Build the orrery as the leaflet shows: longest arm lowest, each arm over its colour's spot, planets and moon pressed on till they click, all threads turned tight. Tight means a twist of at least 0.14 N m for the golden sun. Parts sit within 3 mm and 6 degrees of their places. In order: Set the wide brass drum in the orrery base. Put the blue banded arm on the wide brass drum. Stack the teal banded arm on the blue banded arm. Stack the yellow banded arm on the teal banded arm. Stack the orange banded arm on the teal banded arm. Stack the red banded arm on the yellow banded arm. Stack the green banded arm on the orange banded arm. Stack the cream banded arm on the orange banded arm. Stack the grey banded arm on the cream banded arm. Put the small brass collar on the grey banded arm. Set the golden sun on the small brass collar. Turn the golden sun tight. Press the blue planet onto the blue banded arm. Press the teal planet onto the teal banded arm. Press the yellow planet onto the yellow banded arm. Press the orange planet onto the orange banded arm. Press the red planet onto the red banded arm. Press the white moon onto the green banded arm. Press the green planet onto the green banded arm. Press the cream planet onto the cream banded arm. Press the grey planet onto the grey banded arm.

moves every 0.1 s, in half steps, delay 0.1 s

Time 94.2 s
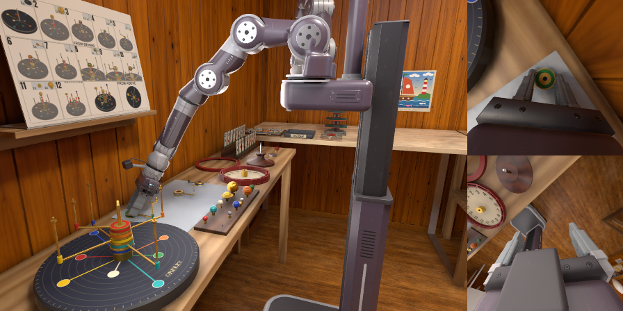C514 R576536616500600500576500565094e579415587 L416604468453586478458500591040e483499472

L502484498500500500490
L501468494
L499454476500496502500
L499446455500494500500
L499436435500490500500
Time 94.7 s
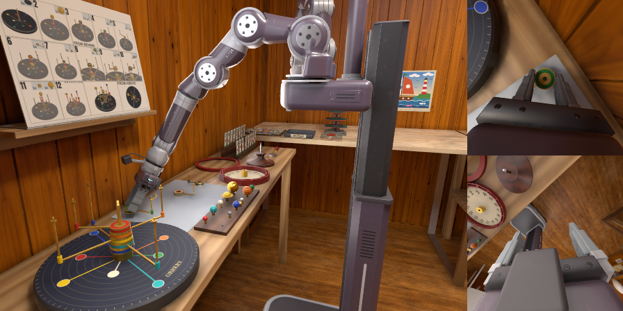C514 R576536616500600500576500565094e579415587 L415599466453585478457500590040e483493470

L498426421500488500500
L499422414500488500500
L499424414500486500500
L503426414500486498500
L511428412500486498500
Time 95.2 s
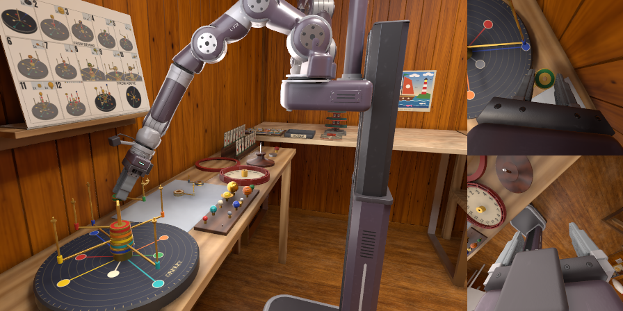C514 R576536616500600500576500565094e579415587 L415580446455585474448499586040e482475459

L518432409498486500500
L526438407498484500500
L538446405500484500500
L546452405500484498500
L553458408498482498500
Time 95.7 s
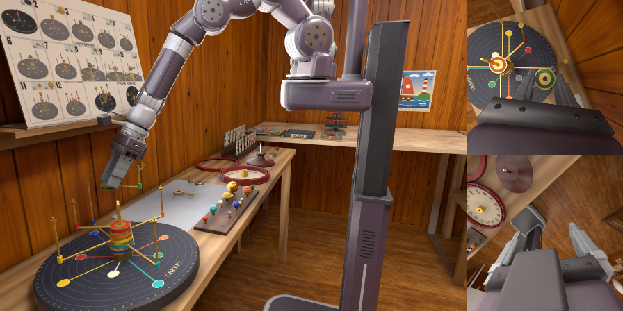C514 R576536616500600500576500565094e579415587 L420563422459586468437499578040e486459447

L554464412498484500500
L548476425500486500500
L540490443500488498500
L523510465
L511522484
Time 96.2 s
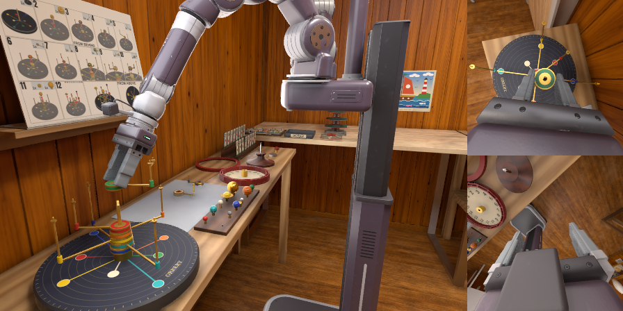C514 R576536616500600500576500565094e579415587 L433556402464586463428500569040e493451437

L503516495
L502504498
L504498499
hold
hold
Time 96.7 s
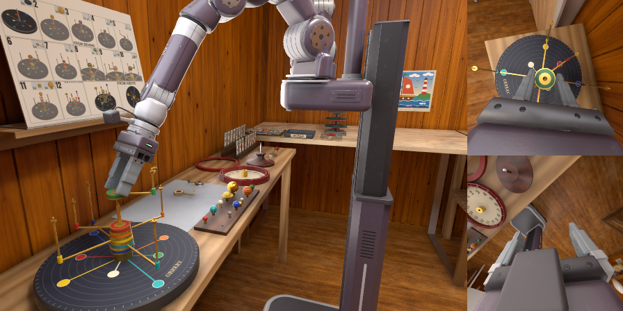C514 R576536616500600500576500565094e579415587 L434560399465586462427500568040e493454435

L502498500500498500500
hold
hold
hold
hold
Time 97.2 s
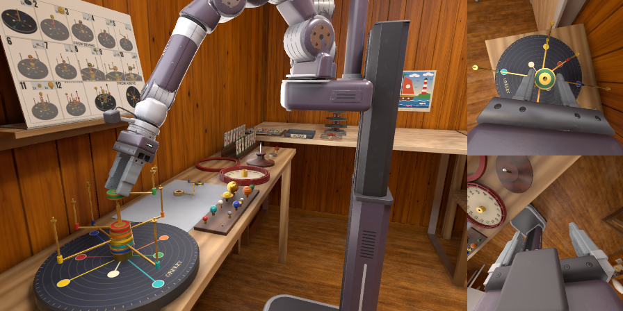C514 R576536616500600500576500565094e579415587 L434560399465586462427500568040e493454435

hold
L502496502
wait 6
L504508497
L503518495
L501520496
L502518498
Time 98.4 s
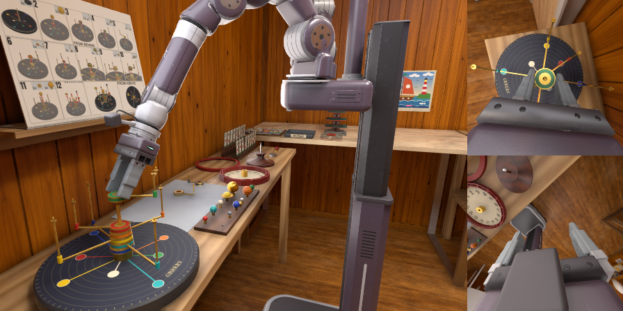C514 R576536616500600500576500565094e579415587 L434562399465586462427500568040e493456435

L502522500
L502530502
L504544499500500500500
L504552499
L504544499
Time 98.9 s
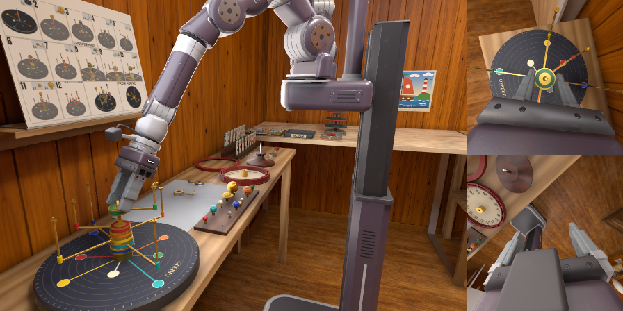C514 R576536616500600500576500565094e579415587 L434570399465586462427500568040e492464435

L504528499
L504510499
hold
hold
hold
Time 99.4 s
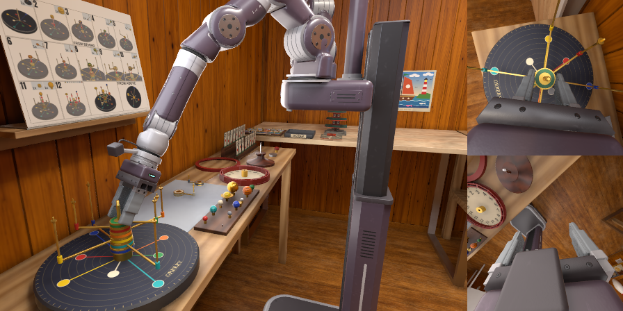C514 R576536616500600500576500565094e579415588 L434577399465585462427500568040e492471435

hold
L502500500500500500512
hold
hold
L502498500
L502496502
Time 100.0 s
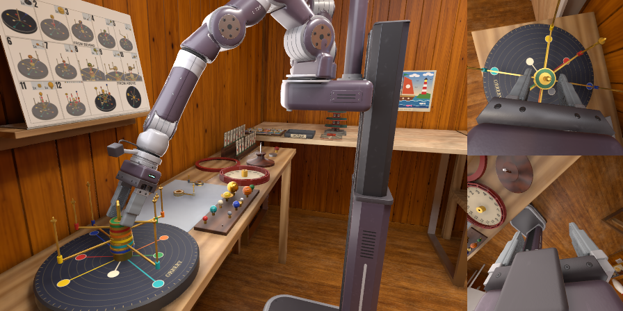C514 R576536616500600500576500565094e579415587 L434577399465585462427500568052e492471435

L502484502502500500500
L503472505502498500500
L507466523504490497500
L511466543505482495500
L513460565507476494500
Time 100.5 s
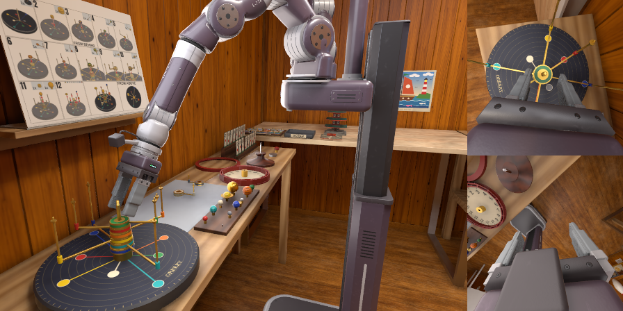C514 R576536616500600500576500565094e579415587 L435571402467587462423500564052e491465436

L516452580511470492500
L518448588513466491500
L520450590513466493500
L520454590515466493500
L520458590515466493500
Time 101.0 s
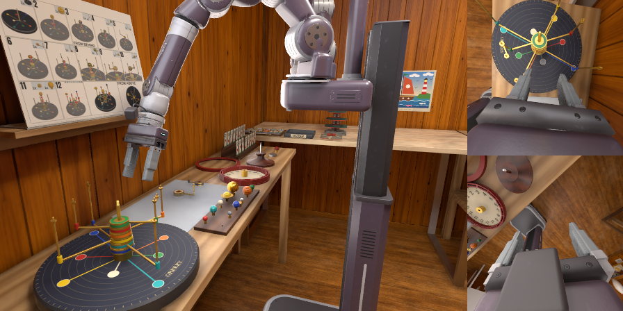C514 R576536616500600500576500565094e579415587 L439559424483592463408499540052e487449448

L521472594513466495500
L523486595513464495500
L526502597513464495500
L526516601514466497500
L528526600514466499500
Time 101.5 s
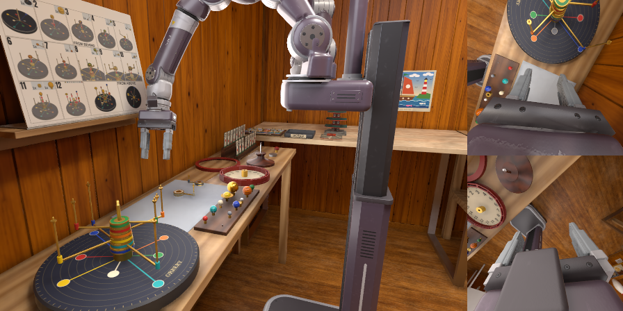C514 R576536616500600500576500565094e579415587 L444554450497596471400500508052e486442461

L530534598512466500500
L530538596512468500500
L528538596513468502500
L528538598513466502500
L528538598513466502500
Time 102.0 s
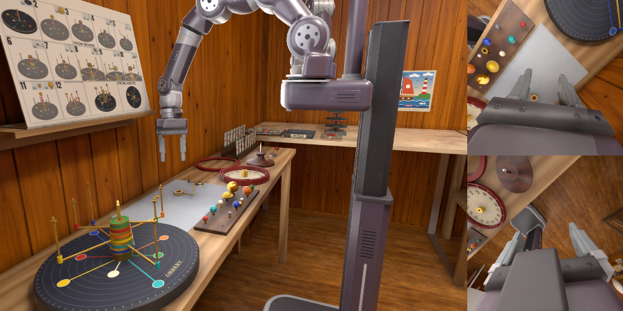C514 R576536616500600500576500565094e579415587 L452564477504598481403499477052e486448475

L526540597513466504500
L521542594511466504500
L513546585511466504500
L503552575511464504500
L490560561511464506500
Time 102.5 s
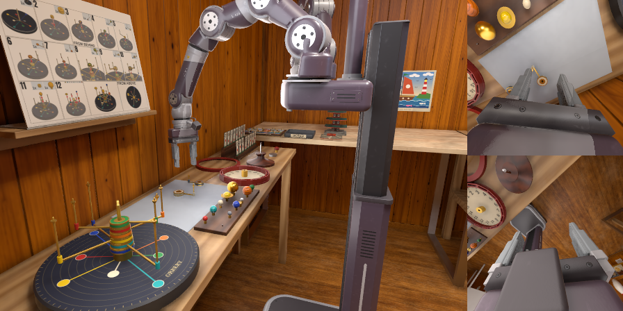C514 R576536616500600500576500565094e579415587 L456575501505599490415499448052e487458488

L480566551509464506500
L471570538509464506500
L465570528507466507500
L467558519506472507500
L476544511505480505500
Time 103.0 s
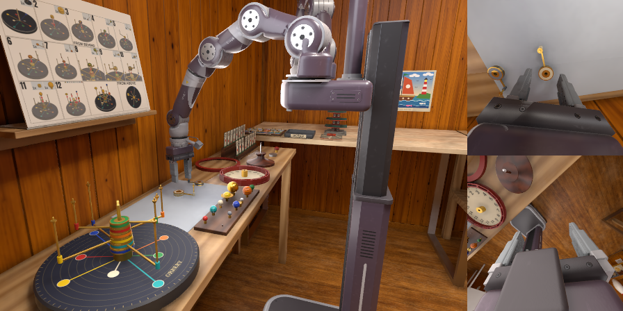C514 R576536616500600500576500565094e579415587 L449594513502600498436500423052e485479493

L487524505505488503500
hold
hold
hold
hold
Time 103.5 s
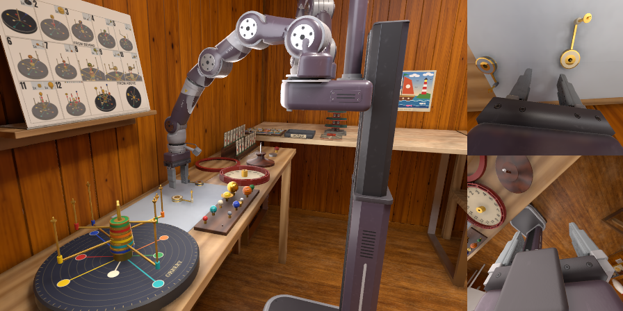C514 R576536616500600500576500565094e579415587 L447598514501600500442500419052e484486492

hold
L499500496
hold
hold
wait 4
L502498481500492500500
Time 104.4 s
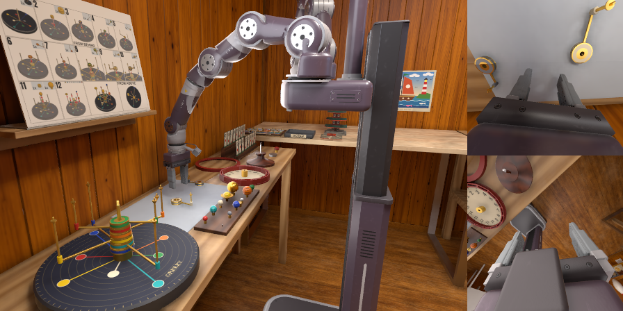C514 R576536616500600500576500565094e579415587 L446598514501600500442500419052e484487492

L503498465500482500500
L505498452500474500500
L505498444500468500500
L506498440500468500500
L507498442500468500500
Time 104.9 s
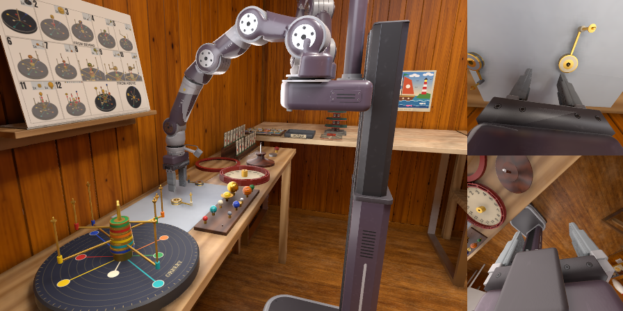C514 R576536616500600500576500565094e579415587 L447598505501600500457500409052e483483487

L504498450500472500500
L504498458500478500500
L503498475498488500500
hold
L502498500500500500500
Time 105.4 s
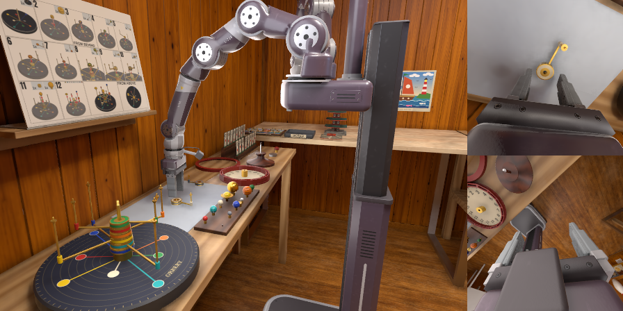C514 R576536616500600500576500565094e579415587 L448598493500600500479500402052e481480481

hold
hold
hold
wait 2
L502514498500502500500
L500530498500504500500
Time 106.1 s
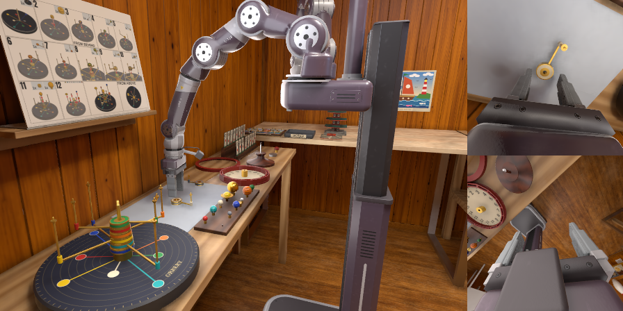C514 R576536616500600500576500565094e579415587 L448598493500600500479500402052e481480481

L500534500
L500530500
L502520498
L502508498
hold
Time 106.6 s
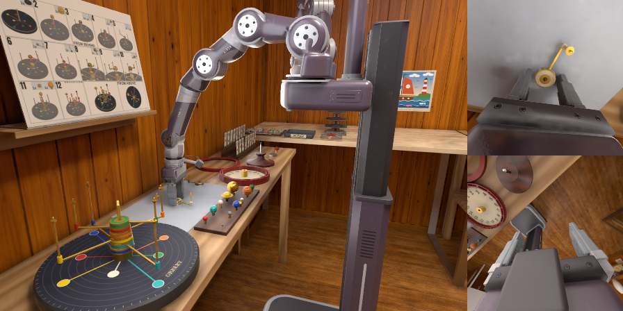C514 R576536616500600500576500565094e579415587 L448606493501600500477500403052e481489481

hold
L502498498500500500460
L502500498500500500460
L502500498500500500462
hold
L502496498
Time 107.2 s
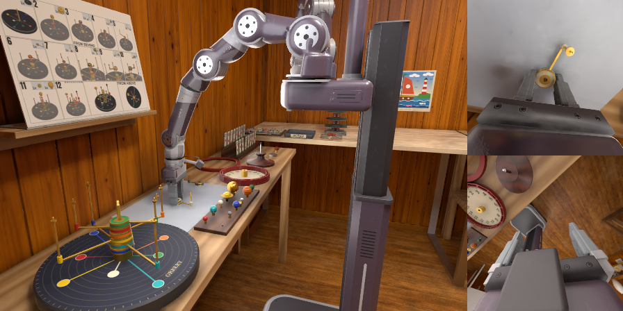C514 R576536616500600500576500565094e579415587 L448606493501600500477500403038e481489481

L502486498
L499472494500502502500
L498466478500508500500
L495464456500514500500
L492462430500520500500
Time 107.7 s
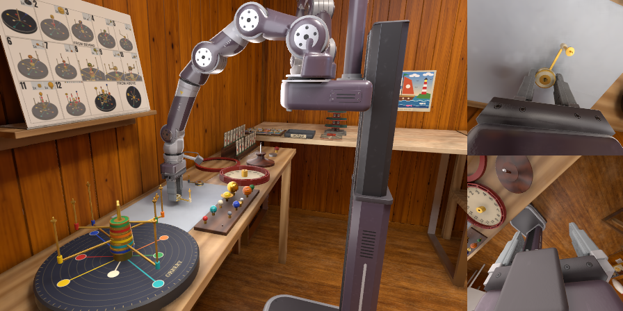C514 R576536616500600500576500565094e579415587 L448601490500600500473500404038e481484480

L488456413500526500500
L487452405498528498500
L486452403498528498500
L486452403498528500500e503466436
Re500500498 L486452403498530500500e505466436
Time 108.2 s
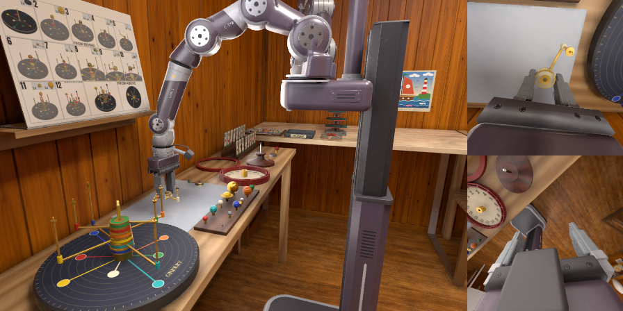C514 R576536616500600500576500565094e579415587 L444589467500600500450500413038e478472465

L486450403498530500500
L488450402498530500500
L486450401498528500500
L486452403498528498500
L488452402498530498500
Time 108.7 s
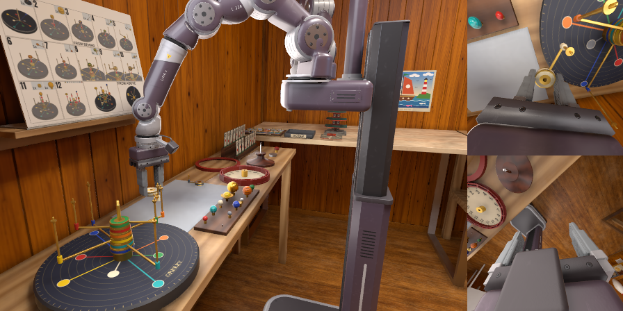C514 R576536616500600500576500565094e579415587 L440576441500600500429500430038e480462448

L486450403498530500500
L486450403498528500500
L487450405498528500500
L487452407500530500500
L488456411500528500500
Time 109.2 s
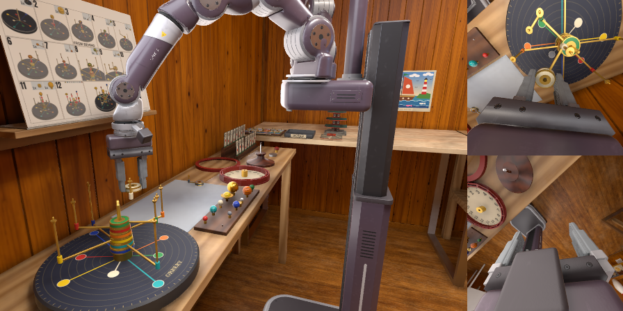C514 R576536616500600500576500565094e579415587 L437563415500600500412500452038e482456433

L491468424498522500500
L495482444498518500500
L496504468498514500500
L499520486498510500500
L501516496
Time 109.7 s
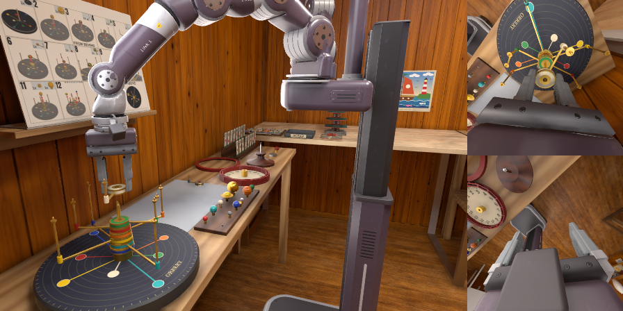C514 R576536616500600500576500565094e579415587 L434560400500600500405500469038e483458424

hold
hold
L502496500
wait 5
L502496502
L503496504
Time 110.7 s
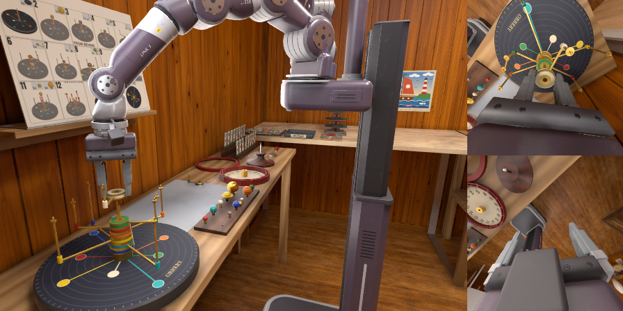C514 R576536616500600500576500565094e579415587 L434562399500600500404500470038e483460423

hold
hold
L504496499
hold
hold
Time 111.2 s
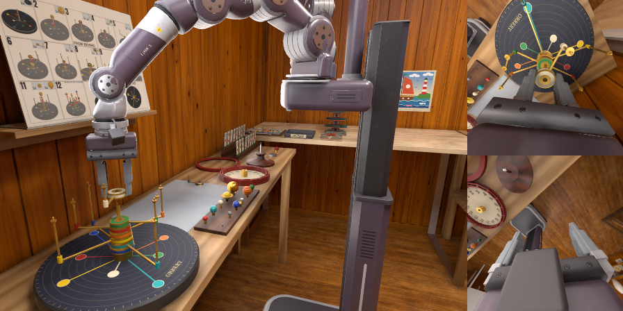C514 R576536616500600500576500565094e579415587 L435561400500600500404500470038e483460424

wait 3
L502506500
L502514498
L502516498
L502514500
L502518502
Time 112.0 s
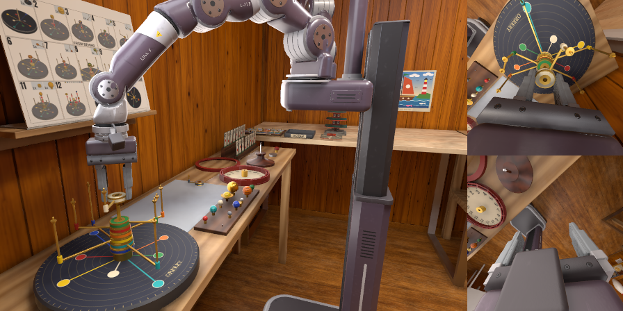C514 R576536616500600500576500565094e579415587 L434564399500600500404500470038e483462423

L502522502
L502532500
L502538500
L502532500
L502518500
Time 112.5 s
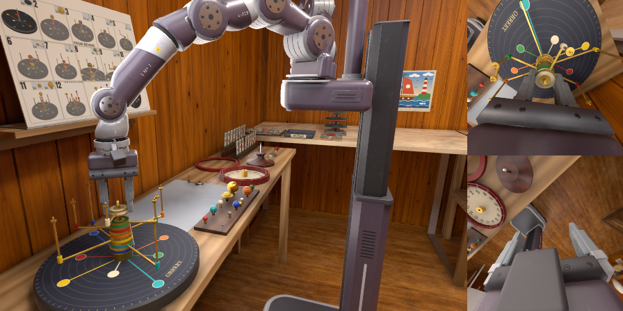C514 R576536616500600500576500565094e579415587 L435572399500600500404500470038e481469423

L502506500
hold
hold
L504498499500500500512
hold
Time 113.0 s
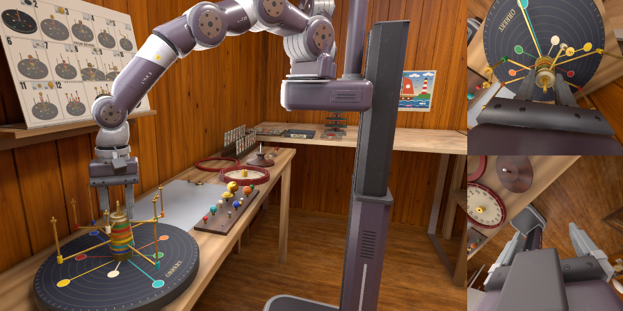C514 R576536616500600500576500565094e579415587 L434575399500600500404500470038e481472423

L502498502
L502498502
L502486502
L502466502
L504450511
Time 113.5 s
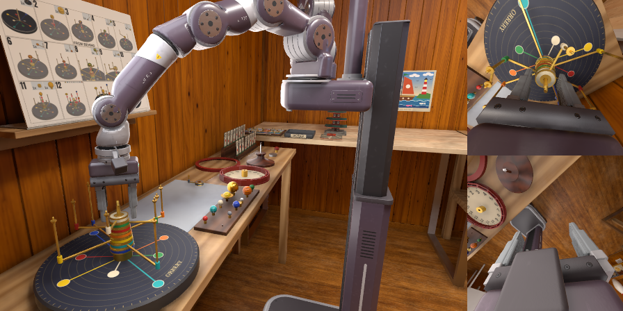C514 R576536616500600500576500565094e579415587 L435574399500600500404500470050e481471423

L507444525500496500500
L513458544500494500500
L515480566502492500500
L519502586502488500500
L522518598500486498500
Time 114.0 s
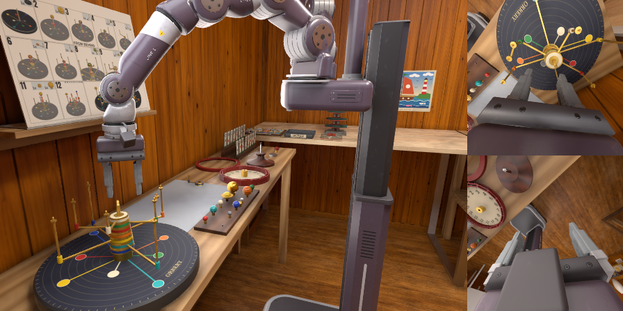C514 R576536616500600500576500565094e579415587 L437564409499600500406499467050e483458428

L523524604500486498500
L521526604502486500500
L523526604502486502500
L523526604502486502500
L523526604502486500500
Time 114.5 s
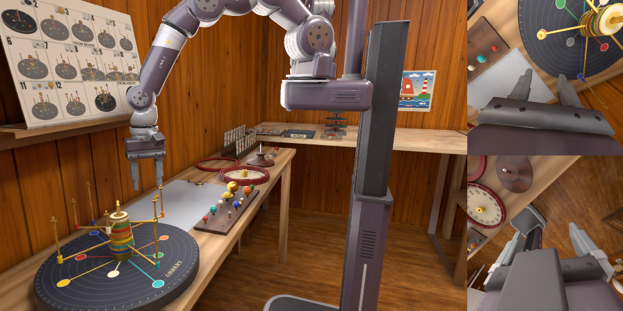C514 R576536616500600500576500565094e579415587 L442570436500600499411499454050e481456444

L523526604502486500500
L523526604502486500500
L523526605502486500500
L523526605502486500500
L523524604502486502500
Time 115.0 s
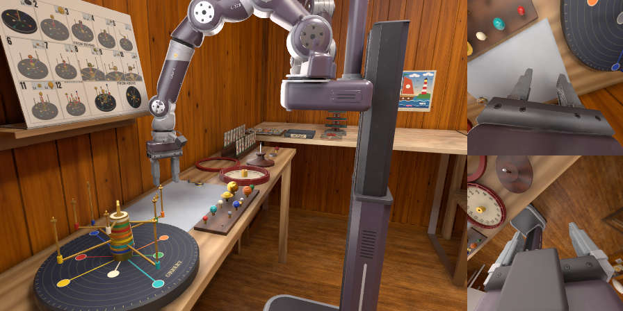C514 R576536616500600500576500565094e579415587 L448578465500600499418499443050e481459462

L523526604502486502500
L521526604504486499500
L521526604504486499500
L521526604502486500500
L521526604502486500500
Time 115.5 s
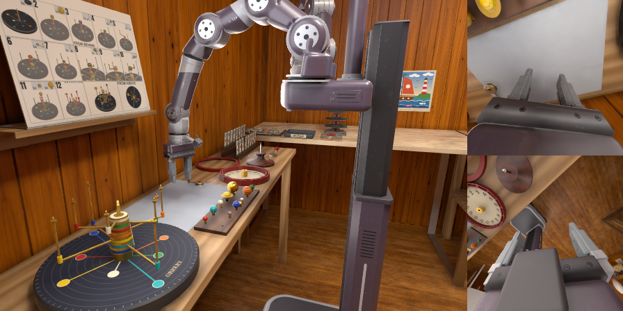C514 R576536616500600500576500565094e579415587 L454585493500600499427500432050e484466481

L523526604502486500500
L521524606502486502500
L521524604502486502500
L523526602504486499500
L520526600504486499500
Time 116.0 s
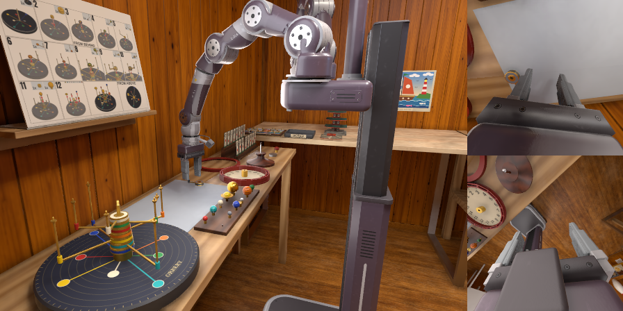C514 R576536616500600500576500565094e579415587 L459592521500600498436499423050e490477499

L518522588502488500500
L513516567502490502500
L508508541
L503502516
L500498502502500500500
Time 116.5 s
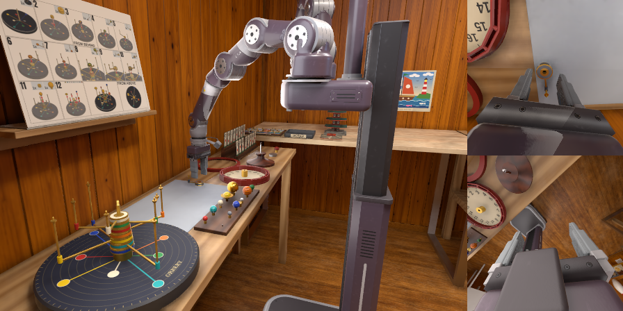C514 R576536616500600500576500565094e579415587 L464598542500600499444499417050e496489509

hold
hold
hold
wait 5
L499500496
hold
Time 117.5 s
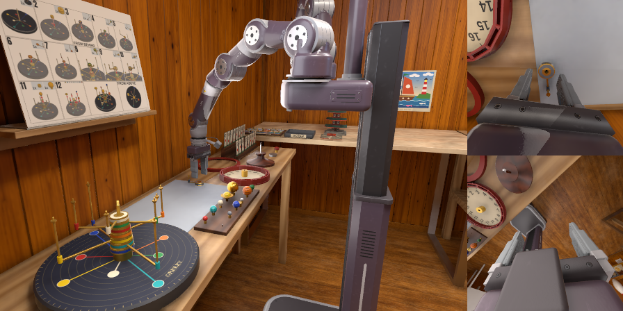C514 R576536616500600500576500565094e579415587 L464598543500600500444500417050e496489509

hold
hold
L501512494
L500528492500498500500
L501534494
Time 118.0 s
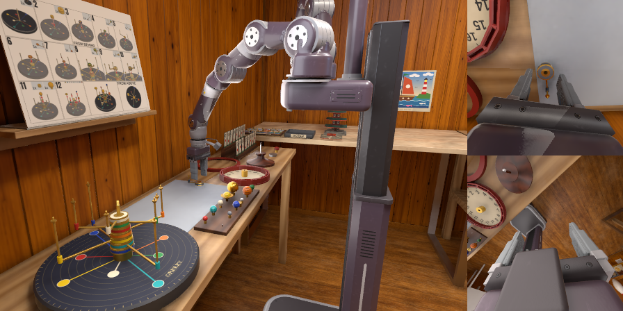C514 R576536616500600500576500565094e579415587 L463600542500600499444500417050e496490509

L499530496
L500520498
L502510498
hold
hold
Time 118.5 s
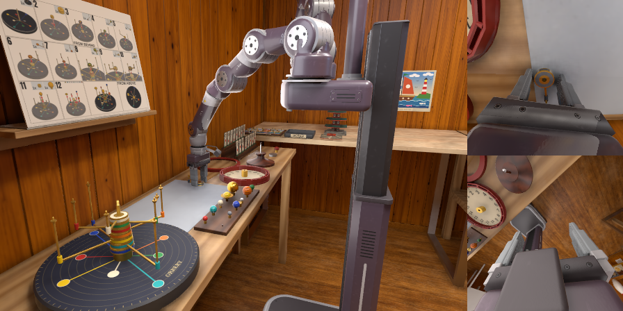C514 R576536616500600500576500565094e579415587 L463606541500600499445500416050e497499507

hold
L500498498500500500460
L500498498500500500460
L502498498500500500460
L502498498500500500490
L502496498500500500490
L502484498502500500490
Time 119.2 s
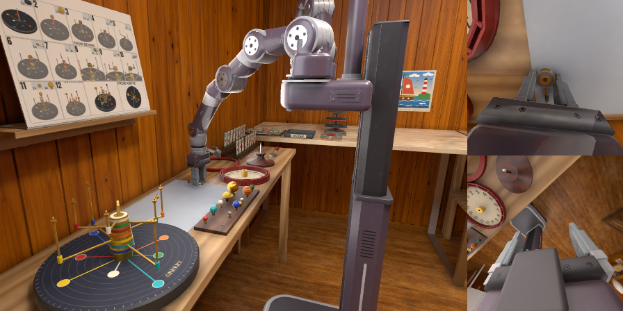C514 R576536616500600500576500565094e579415587 L463606541500600499445500416036e497499508

L501470494
L495470476500506500500
Re500500498 L492474453498510500500e488462482
L487472427500516500500
L484468409500522500500
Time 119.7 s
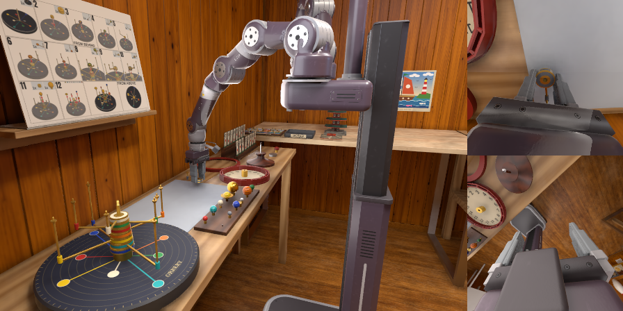C514 R576536616500600500576500565094e579415587 L462601537500600500442500419036e495490506

L480466400498524500500
L479464398498524500500
L481466398498524500500
L481466398498524500500
L479466398498524500500
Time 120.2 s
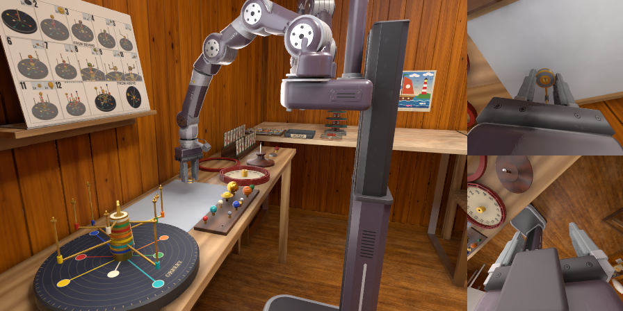C514 R576536616500600500576500565094e579415587 L457592511500600500426500433036e488475492

L479466396498524500500
L481466396498524500500
L481466396498524500500
L479466398498524500500
L479466398498524498500
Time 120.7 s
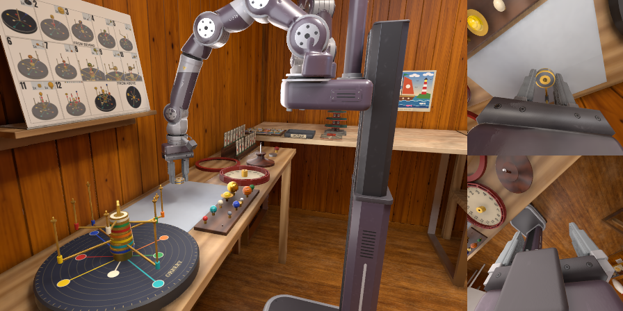C514 R576536616500600500576500565094e579415587 L452583484500600501412500452036e483464475

L479466398498524498500
L479464398498524500500
L481466396498524500500
L481466396498524500500
L479464398498524500500
